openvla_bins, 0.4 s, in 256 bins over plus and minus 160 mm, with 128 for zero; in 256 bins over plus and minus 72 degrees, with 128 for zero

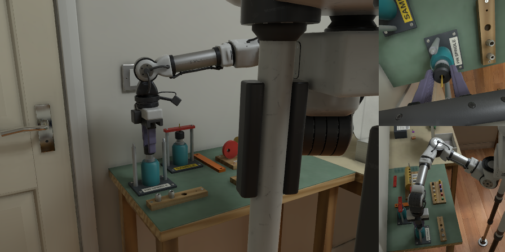R -116 61 964, 2 97 25, 45 22 -86, 30. Base. Camera 420, -1 -97 -25

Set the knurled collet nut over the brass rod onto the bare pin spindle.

128 128 128 128 128 128 94 128 128 128
